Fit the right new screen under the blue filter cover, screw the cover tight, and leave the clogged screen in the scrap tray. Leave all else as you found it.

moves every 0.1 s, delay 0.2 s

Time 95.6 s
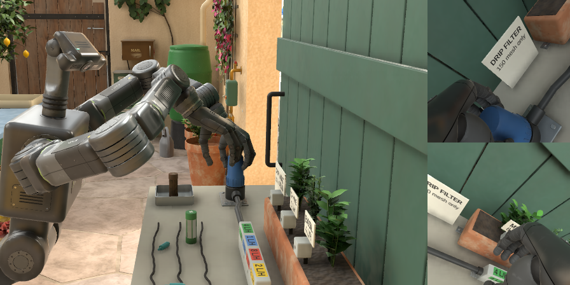C513 R507584566508600499599492491040t515520625i521574626m504574625r488575622l473577609e459557493 L518607638500600500408500539041t516480624i521425625m504425625r487431621l472429610e444551708

L499498501500550500500e524556494
L499498501500555500500
L499499501500555500500t499472493
L499498500500551500500t499475494i499516497m500508498
L499498500500540500500t499489498i500507499m500504499
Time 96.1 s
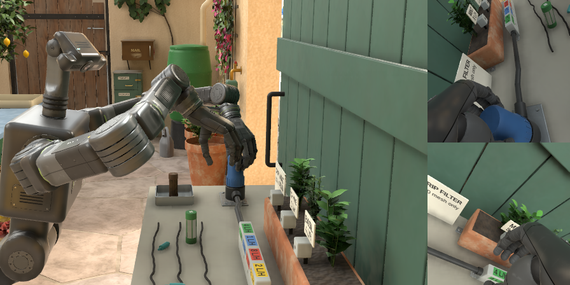C513 R507584566508600499599492491040t515520625i521574626m504574625r488575622l473577609e459557493 L518607639501600500467500594041t517480624i521425625m504425625r487431621l472429610e452574709

L499498500500530501500t500501500i500500499m500500499
L499498500501519501500t500501500i500499500m500499500r500499500l500499500
Lt500502500i500499500m500499500r500498500l500498500
Lt500502500i500499500m500498500r500497500l500497500
Lt500504500i500497500m500496500r500495500l500495500
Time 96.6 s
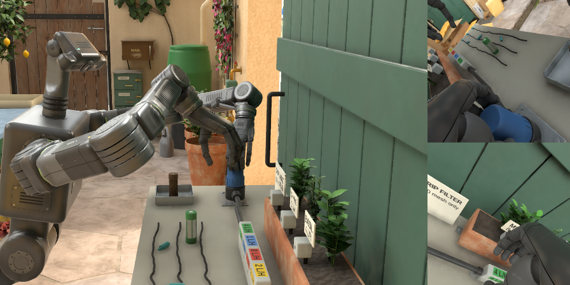C513 R507584566508600499599492492040t515520625i521574626m504574625r488575622l473577609e459557493 L518607639501600499528501596044t517482624i522422625m504424625r487431621l472429610e462577696

L498500500t499507500i500494500m500494500r500488500l501491500
Lt499505500i499496500m500496500l501491500
Lt499503500i499499500l500493500
L499499500500498500500
L498499500500491500500t499500500e495497508
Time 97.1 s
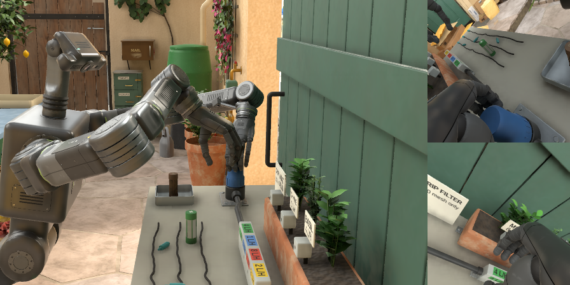C513 R507584566508600499599492492040t515520625i521574626m504574625r488575622l473577609e459557493 L518607639500600500530500595056t516488624i521417625m504418625r487419621l473419610e463577695

L498499501500481500500
L498498501500469500500
L499499500500458500500
L499498499499450499500e475491532
L499498499499447499500
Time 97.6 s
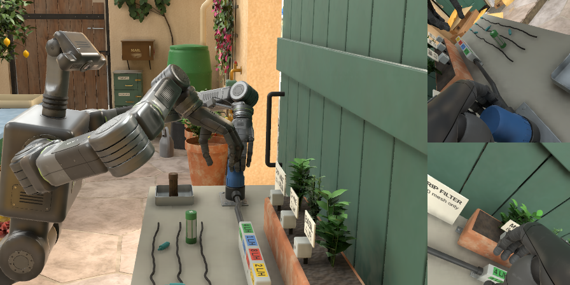C513 R507584566508600500599492492040t515520625i521574626m504574625r488575622l473577609e459557493 L518607639500600501507499600057t515489624i521418625m504417625r487418621l472416610e459576701

L499498499499448499500
L499499499499451500500e486478509
L499499498499452500500
L499498499499452500500
L500499498499449500500
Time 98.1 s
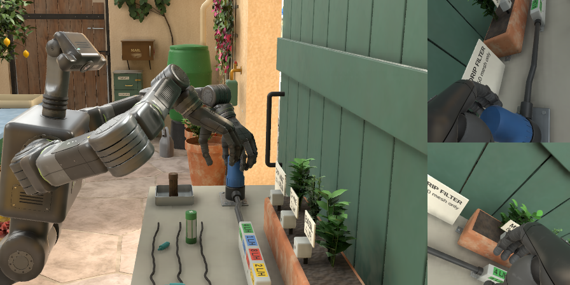C513 R507584566508600499599492492040t515520625i521574626m504574625r488575622l473577609e459557493 L518607639501600501429500570057t515489624i521418625m504417625r487418621l472416610e448569713

L501499499500446500500e513476475
L501499499500444500500
L500498500500443500500
L500498500500443500500e523484455
L500498500500444500500
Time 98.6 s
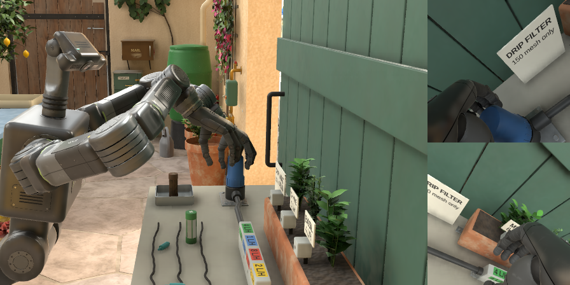C513 R507584566508600499599492492040t515520625i521574626m504574625r488575622l473577609e459557493 L518608638500600500400500491057t515489624i521418625m504417625r487418621l472416610e452558704

L500499500500443500500e520487448
L499501500500444501500e512479445
L499499501500444501500e507476443
L499497501500444500500t500499500m500501500r500501500l500499500
L499497501500446500500t500495500i500505500m500505500r500505500l500503500e512508459
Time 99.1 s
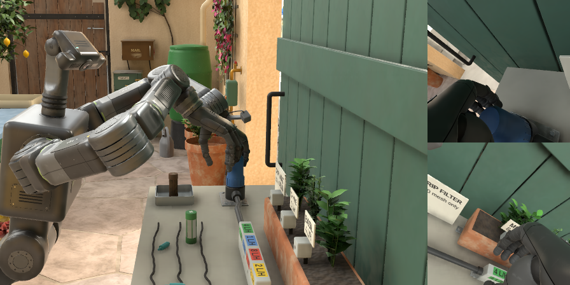C513 R507584566508600499599492491040t515520625i521574626m504574625r488575622l473577609e459557493 L519608638500600500451500413057t515489624i521418625m504417625r487418621l472416610e461550681

L499501502500450500500e510511464
L499500502500460500500t500495500i500505500m500505500r500505500e506507471
L499499501500471500500t500496500i500505500m500505500r500505500l500503499e503504477
L498499501500487500500t499496500i500505500m500505500r500505500
L499498500500505500500t499496500i500499500m500500499r500505500l500504500e496494498
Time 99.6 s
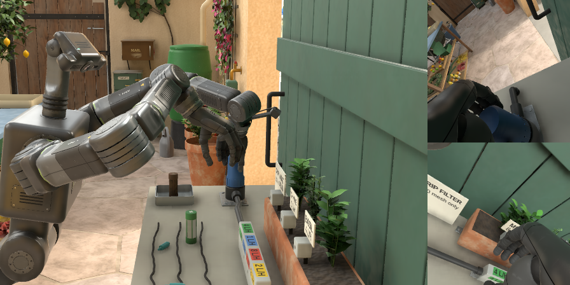C513 R507584565508600499599492491040t515520625i521574626m504574625r488575622l473577609e459557493 L519607639501600500535500406047t516484625i521422625m504422625r487423621l472419610e466550661

L499499500500522500500t500492499i500504499m500503499r500504500l500507500e493488508
L498499500500536500500t502475494i500514497m500508498
L498499500500545500500t503461486i499523494m501513496e487480523
L498499500500550500500t503458483i499525493m501514496
L498498501500551500500t503459483i499526493m501516496r500501500l500501500
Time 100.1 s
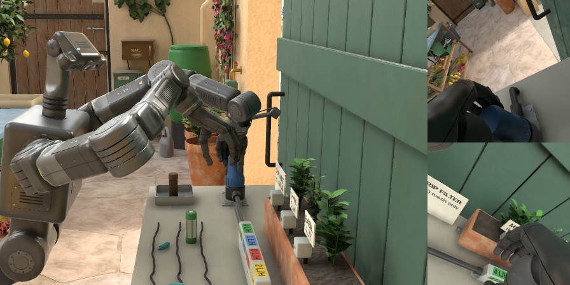C513 R507584565508600500599492491040t515520625i521574626m504574625r488575622l473577609e459557493 L519608639500600500522500402041t516480624i521424625m504424625r487430621l472427609e464546662

L498498501500553500500r500502500l500502500
L499498501500553500500i499527493
L499498502500552500500
L499499502500552499500
L499499502500553499500e482512548
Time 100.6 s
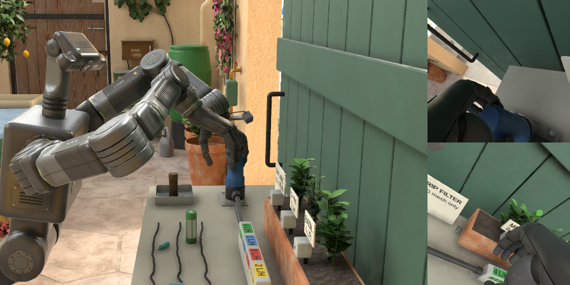C513 R507584565508600500599492491040t515520625i521574626m504574625r488575622l473577609e459557493 L518608638500600500439500421039t517478624i521425625m504424626r487431621l472429609e456540679

L499499502499553500500
L499499502499553500500
L499499502500552500500t501459483m501516495e486524537
L499499502500549500500
L500498502500547500500
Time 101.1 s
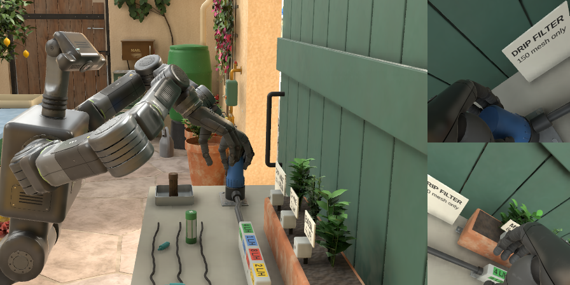C513 R507584566508600500599492492040t515520625i521574626m504574625r488575622l473577609e459557493 L518608638500600500401500488039t517479624i521425625m504425626r487432621l472430609e447546702

L500498501499545500500e504537516
L501498501499546500500e512550510
L501498502499546500500
L501498502499545500500
L501498501500541500500
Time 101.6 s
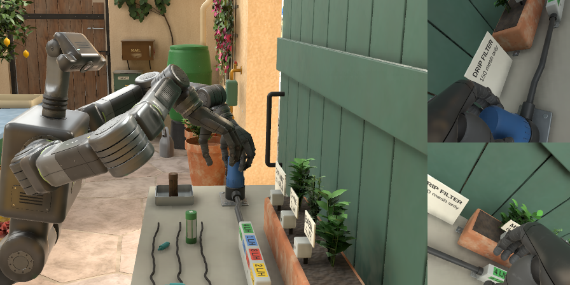C513 R507584566508600499599492492040t515520625i521574626m504574625r488575622l473577609e459558493 L517608638500600501429500571039t516479624i521425625m504425626r487432621l472430609e447563712

L501498501500537500500
L500498500500532500500
L500498500500528501500
L499498500500523501500t496459483m501514495
L499498500500519501500
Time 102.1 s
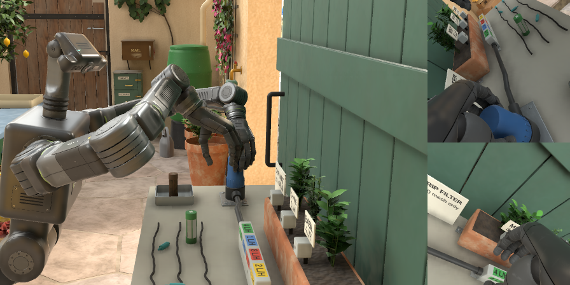C513 R507584566508600499599492492040t515520625i521574626m504574625r488575622l473577609e459558493 L518608639501600500488500599039t520479624i520425626m503426626r487432621l472430609e455573706

L499498500500512500500
L499498500500506500500t493459483i501527492
L498498500
Lt490459483
hold
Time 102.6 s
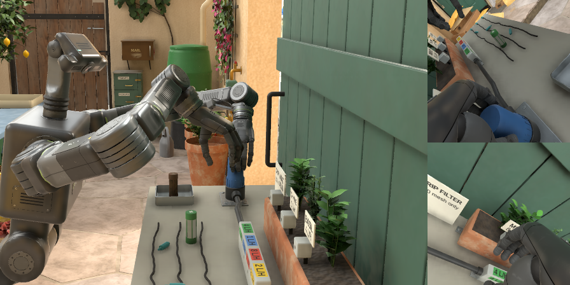C513 R507584566508600499599492491040t515520625i521574626m504574625r488575622l473577609e459558493 L518608639501600500513500599038t523479624i519424626m502426625r487432621l472430609e459575701

Lt489459483
hold
L497497500t488459483m503514496
hold
Lt487459482
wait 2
Lt495479494i501514497m501507498
Lt501500500i500501500m500501500
Lt500501500i500499500m500499500r500499500l500499500
Lt499501500i500499500m500498500r500498500l500498500
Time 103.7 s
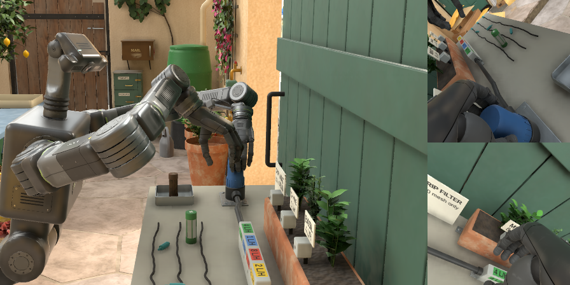C513 R507584566508600499599492491040t515520625i521574626m504574625r488575622l473577609e459558493 L518608639501600500512500599040t522479624i520424626m503426626r487432621l472430609e459575701

Lt499501500i500498500m500498500r500497500l500497500
Lt499502500i500497500m500498500r500496500l500496500
Lt497509500i500493500m501493500r500489500l500489500
Lt495507500i501496500m501494499
Lt495504500i501499500m501498499
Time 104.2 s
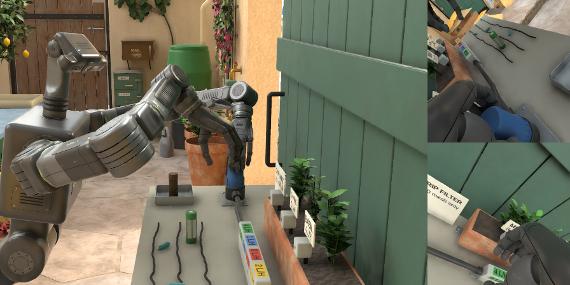C513 R507584566508600499599492491040t515520625i521574626m504574625r488575622l473577609e459558493 L517607639501600500515500599047t522483624i520420626m502422626r487427621l472425609e459575700

L499499500t496500500i501502500
L499495500500499500500t498505500i500496500m501495500r500493500l500493500
L499487500500496500500t499507500i500493500m500492500r500491500l500492500e498491500
L499473500500492500500t499506500e497484500
L498457501500487500500m500497500l501498499e492477503
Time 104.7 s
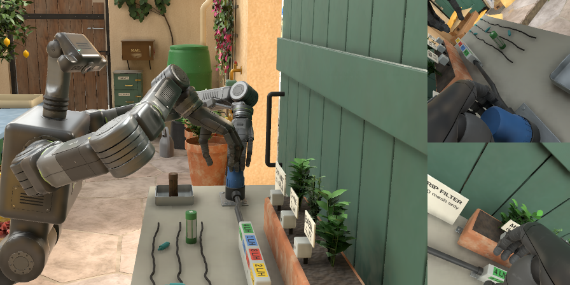C513 R507584566508600499599492492040t515520625i521574626m504574625r488575622l473577609e459558493 L517607639500600500514500599061t516491624i521415626m504415625r487415622l472412609e460575700

L493453504500483500500
L487457509500481499500
L480467515500480500500l499497499
L475473520500479500500
L475480520500482500500
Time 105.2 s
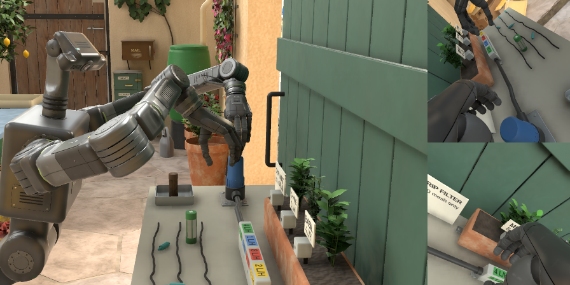C513 R507584565508600500599492492040t515520625i521574626m504574625r488575622l473577609e459557493 L514588641501600500488500599070t515496624i521411626m504411625r487410621l474412609e455565704

L480485517500485500500
L487491511500491500500e483494513
L493495505500495500500e490496507
hold
hold
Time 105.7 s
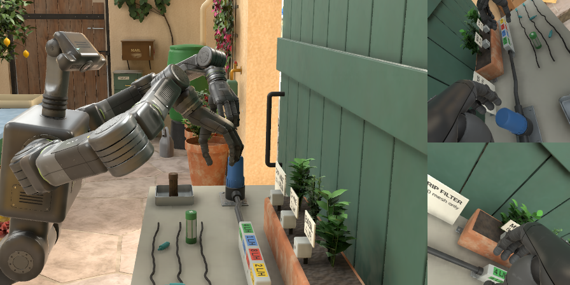C513 R507584566508600499599492492040t515520625i521574626m504574625r488575622l473577609e459557493 L505580649501600500464500593070t515496624i521411626m504411625r487410621l473410609e443561715

hold
hold
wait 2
L500499500
hold
hold
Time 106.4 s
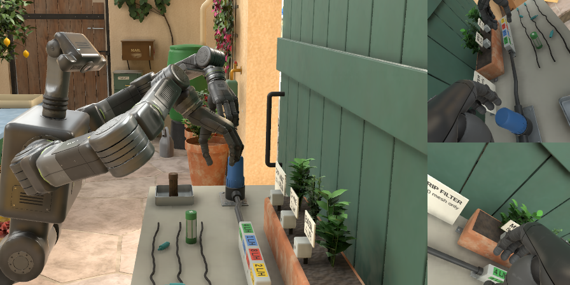C513 R507584566508600499599492492040t515520625i521574626m504574625r488575622l473577609e459557493 L505580649501600500463500593070t515496624i521411626m504411625r487410621l473410609e442561716

hold
hold
hold
hold
hold
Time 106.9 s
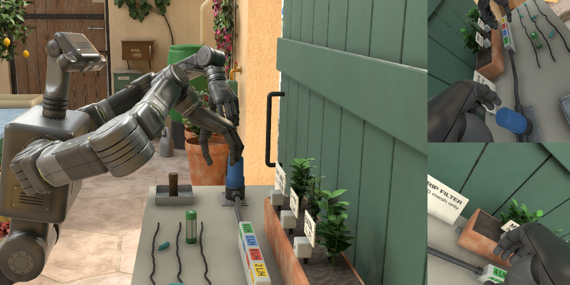C513 R507584566508600499599492492040t515520625i521574626m504574625r488575622l473577609e459558493 L505580649501600500463500593070t515496624i521411626m504411625r487410621l473410609e442561716

hold
hold
hold
hold
hold
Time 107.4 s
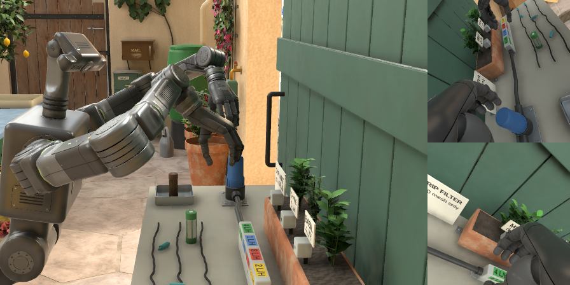C513 R507584566508600499599492492040t515520625i521574626m504574625r488575622l473577609e459558493 L505580649501600500463500593070t515496624i521411626m504411625r487410621l473410609e442561716

done
